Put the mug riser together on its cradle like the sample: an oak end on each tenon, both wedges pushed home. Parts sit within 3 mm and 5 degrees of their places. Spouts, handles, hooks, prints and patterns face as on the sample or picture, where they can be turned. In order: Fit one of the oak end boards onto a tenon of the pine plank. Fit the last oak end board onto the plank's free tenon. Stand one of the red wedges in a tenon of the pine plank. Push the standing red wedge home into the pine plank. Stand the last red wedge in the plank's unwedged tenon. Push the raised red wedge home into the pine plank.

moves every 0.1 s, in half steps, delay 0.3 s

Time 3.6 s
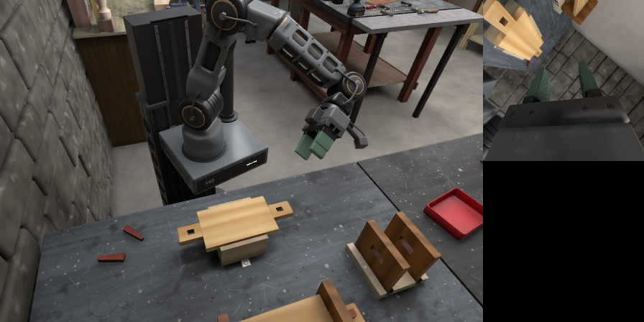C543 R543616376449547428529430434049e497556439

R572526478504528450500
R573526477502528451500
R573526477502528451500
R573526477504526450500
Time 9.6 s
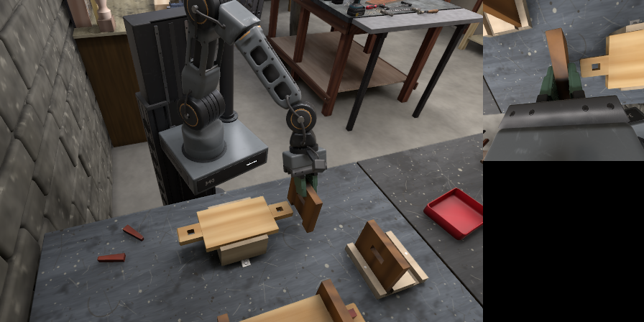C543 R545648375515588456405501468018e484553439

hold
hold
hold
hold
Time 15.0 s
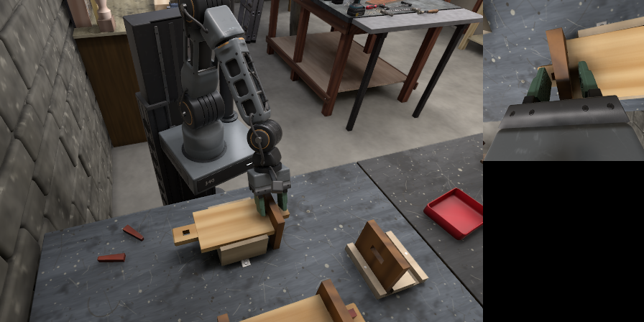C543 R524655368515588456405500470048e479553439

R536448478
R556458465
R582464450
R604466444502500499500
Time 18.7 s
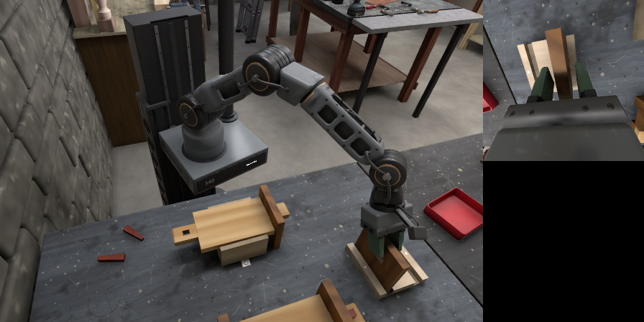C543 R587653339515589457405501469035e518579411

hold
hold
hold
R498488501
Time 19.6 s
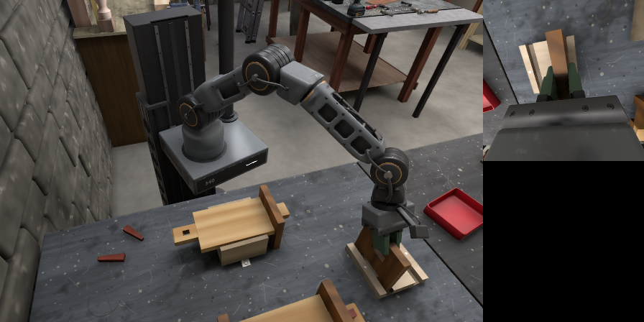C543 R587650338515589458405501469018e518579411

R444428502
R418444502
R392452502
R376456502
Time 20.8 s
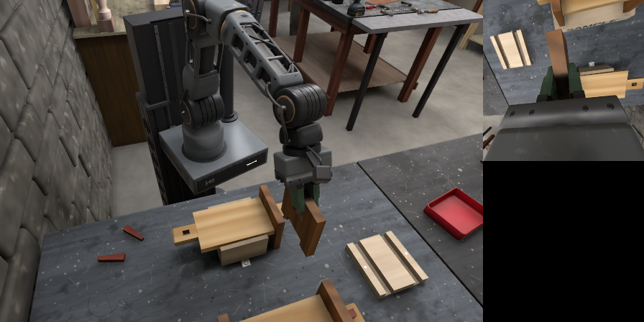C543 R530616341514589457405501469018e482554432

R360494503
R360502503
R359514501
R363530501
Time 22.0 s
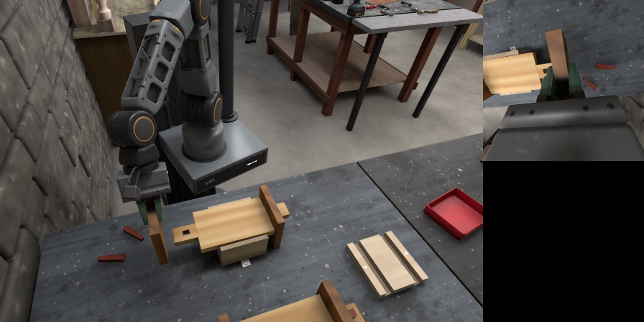C543 R454637345513590458405500470018e469552439

R520538506
R515524505
R507512503
hold
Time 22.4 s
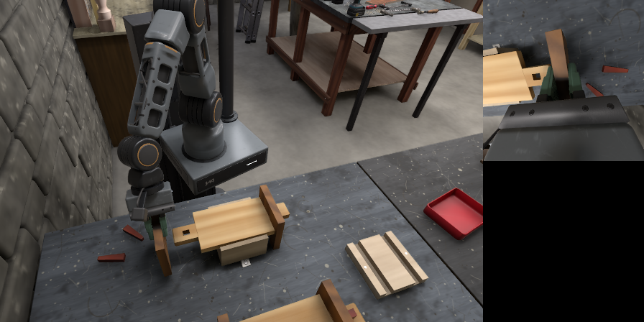C543 R455652346512590458405499470018e467554431

hold
R500498500
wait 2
R504502502500502500500
R508504505
R509506504
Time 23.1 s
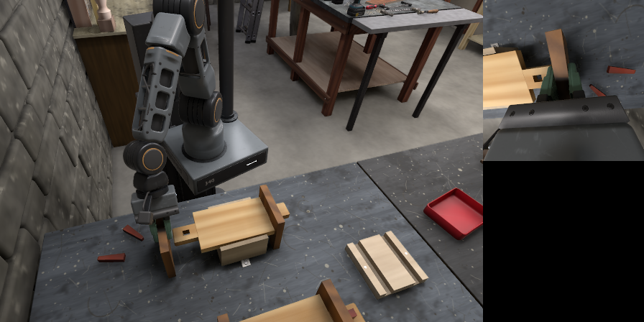C543 R457655347513590458405499470018e467554430

R509504504498502501500
R512502504
R516500506
R515500505
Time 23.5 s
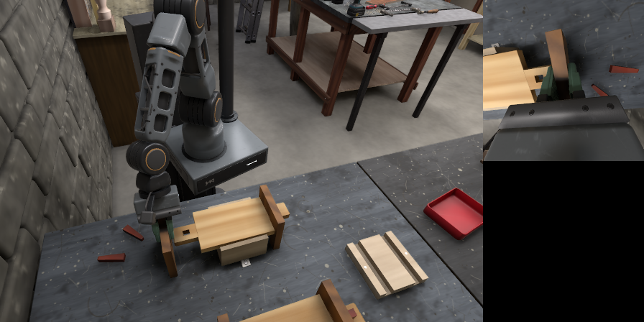C543 R458655347512590458404499471018e467554430

R511500502501500497500
R511500498
R509500492
R508500490
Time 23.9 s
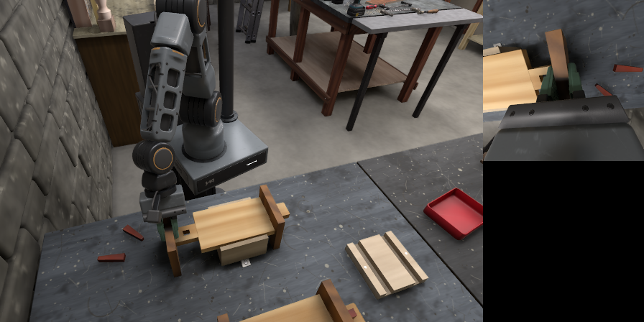C543 R460656348511590457404498472018e468554431

R509500487
R512500490
R516500492
hold
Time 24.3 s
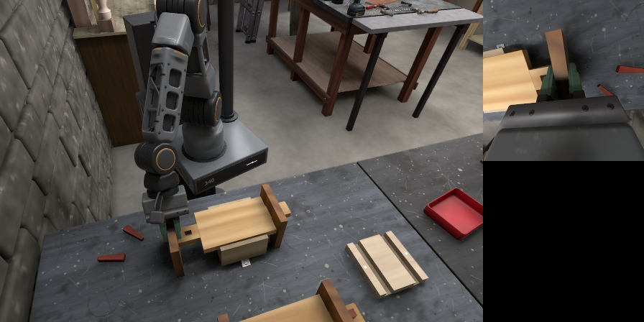C543 R462656347512590458404499472018e468554430

R514500491
hold
hold
hold
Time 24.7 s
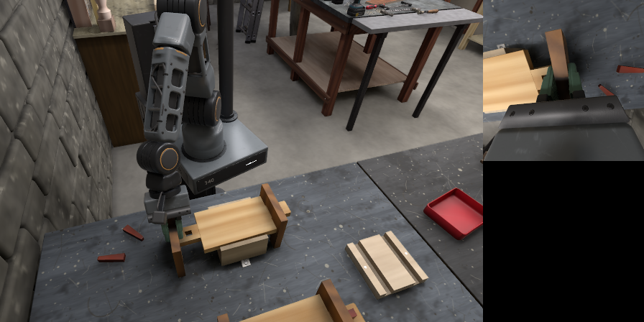C543 R463655347511590458404498471018e469554430

R517500494
R528500499
R536500501498498497500
R540500503
R544500506
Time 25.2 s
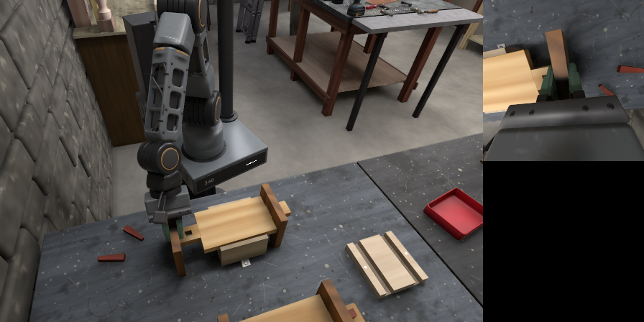C543 R464655348511590458404498471018e469554431

R544500506501500497500
R540500503
R534500502
R531500500
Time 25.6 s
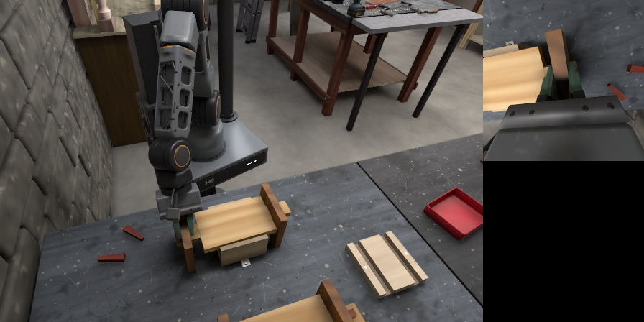C543 R470655350511590457405498470018e470553433

R525500498
R518500495
hold
R506500491
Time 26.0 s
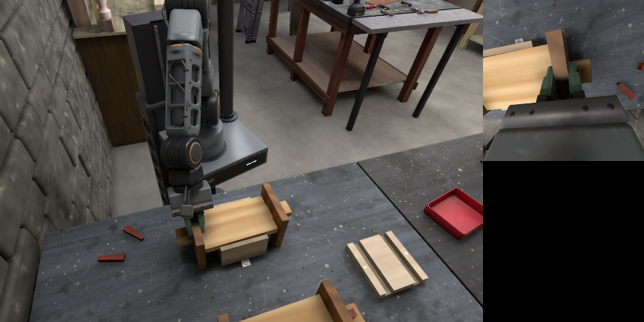C543 R476655352512590458405498470018e471553435

R506500491
hold
hold
R509500487499500498500
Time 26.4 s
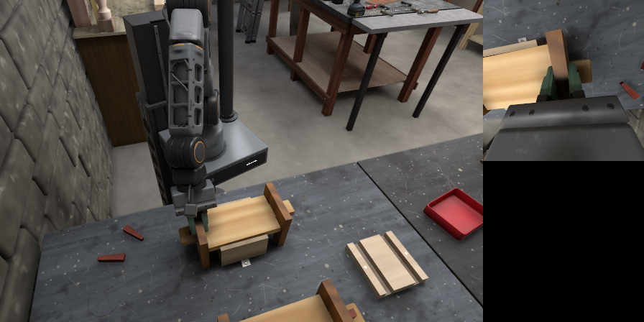C543 R477655352512590458405499470018e472553435

R513500483
R518500484498498497500
R522500486498498497500
hold
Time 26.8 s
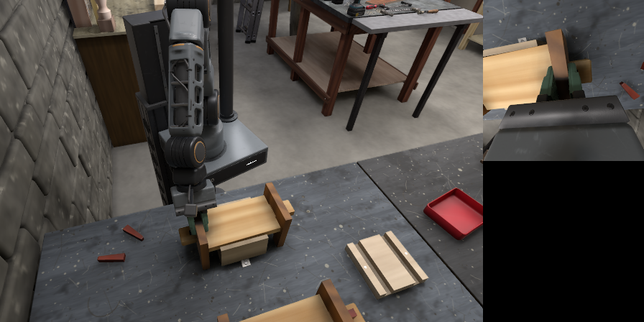C543 R477655352512590458405498469018e472553435

hold
hold
hold
hold
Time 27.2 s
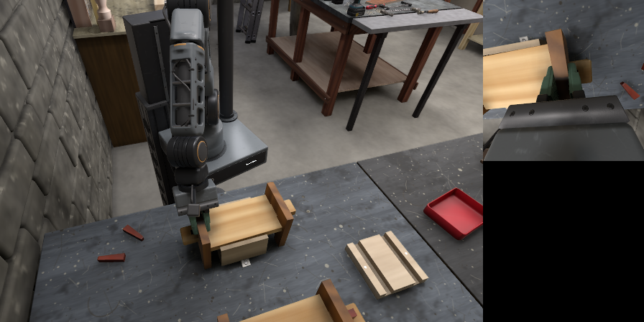C543 R478655352512590459405498468018e472553435

R510502489
R507502496
R502502503
R497502507498500497530
R494500506
hold
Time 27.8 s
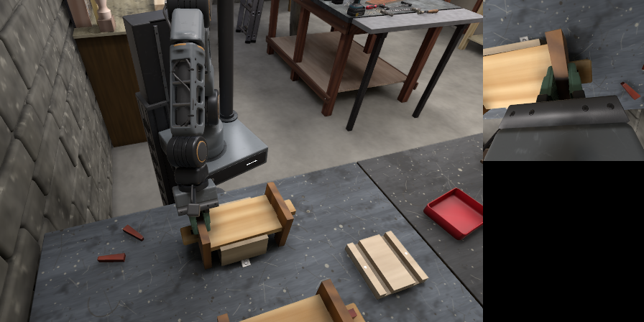C543 R479655353512590458405498468018e472553436

hold
hold
hold
hold
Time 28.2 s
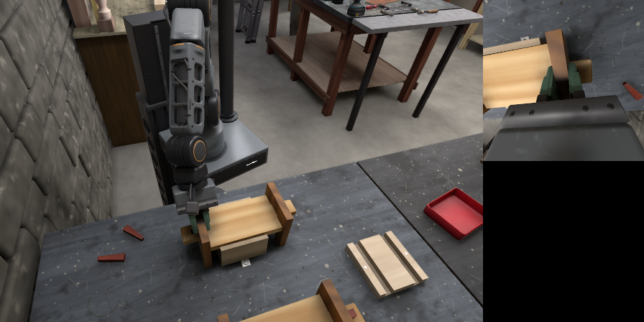C543 R478655353513589457405499469019e472553436

R503500501
hold
R500500500
hold
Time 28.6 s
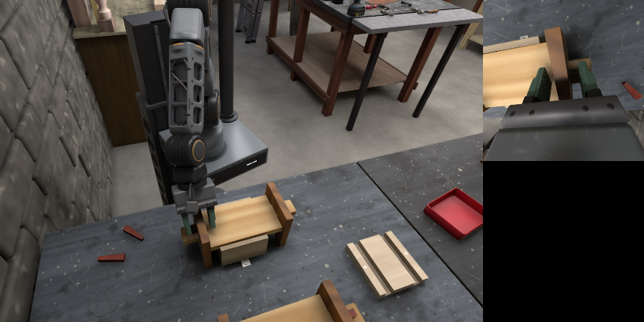C543 R478655354513589457405499469048e472553437

hold
hold
R500490500
R500478500501500502488
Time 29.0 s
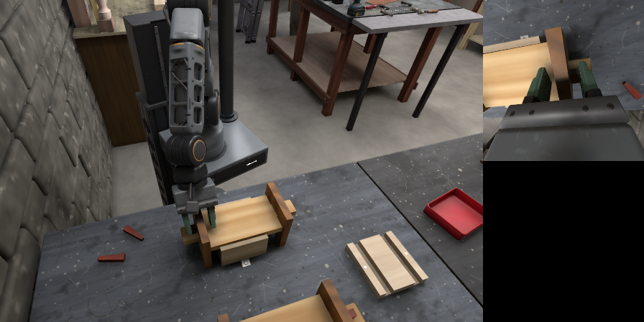C543 R478655354513589457405499469048e472553437

R497460499
R493450497501496502500
R483454492501490502500
R472468485505484504500
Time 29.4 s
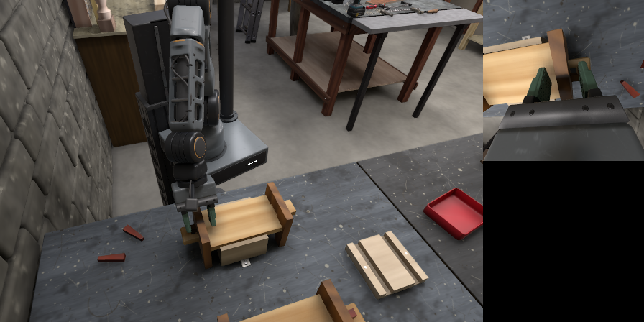C543 R478652354513590458405499468048e472552438

R459478476507478507500
R447480472509472511500
R440478469509470511500
R443478470509470511500
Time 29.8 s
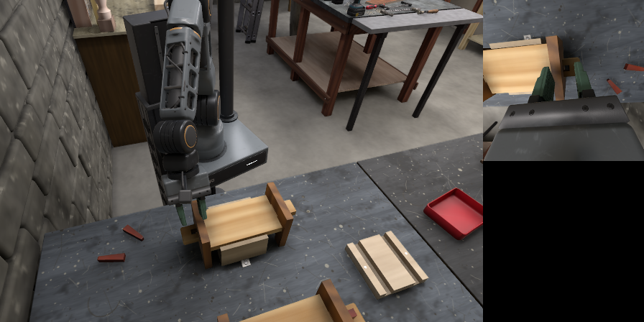C543 R474644352514591461408498460036e471552442

R452482473508474509500
R464486480507480507500
R475492487503486505500
R485494491502492503500
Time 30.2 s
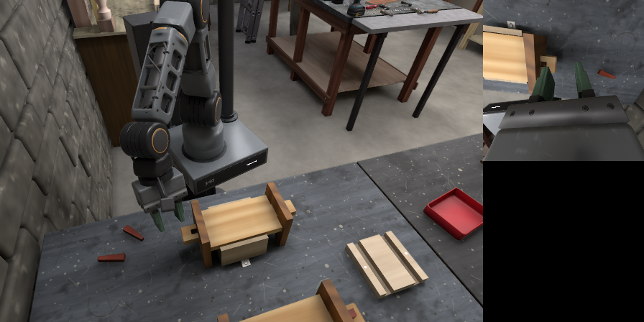C543 R462639346515595471419495441036e469553435

R492498495501496502500
hold
hold
hold
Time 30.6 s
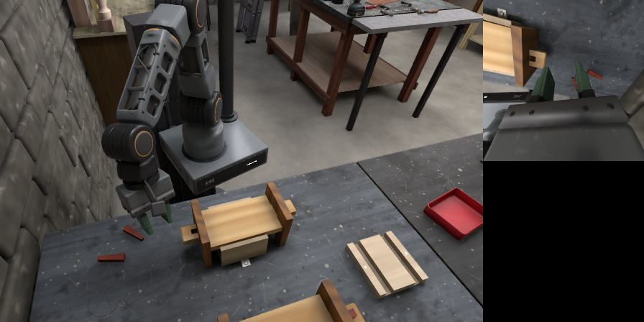C543 R457638343514596475425494434036e467554431

hold
hold
R501500502
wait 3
B496500500
B484500500
B469500502
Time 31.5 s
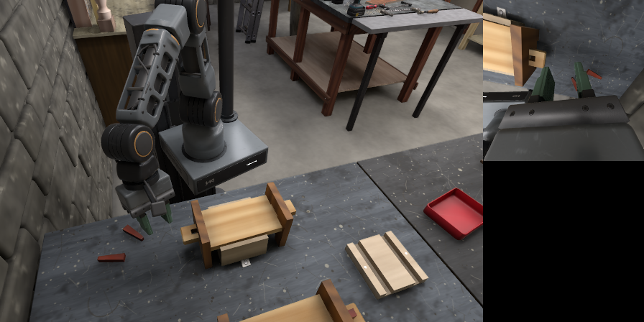C543 R457638343514596475425494434036e467554430

B455499508
B448499511
B447498510
B452498508
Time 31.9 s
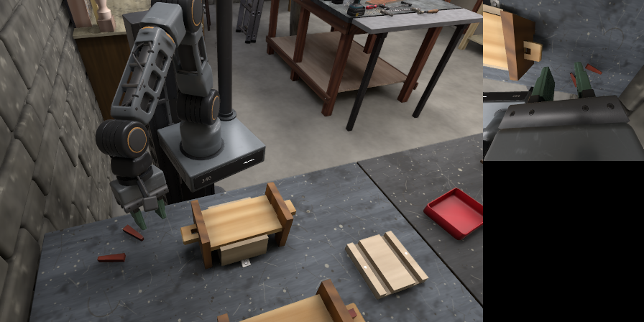C543 R451638348514596475424494435036e463554436

B464498507
B480498504
hold
hold
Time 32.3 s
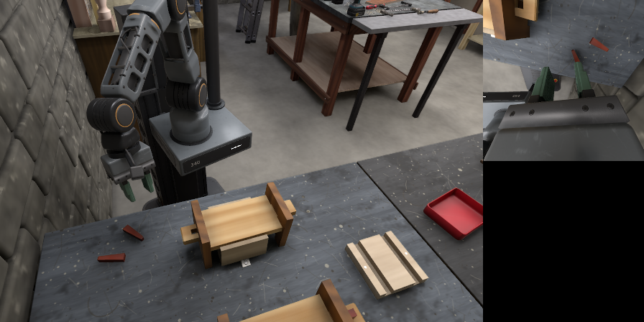C543 R441638367514596475425494434036e452554454

hold
hold
hold
hold
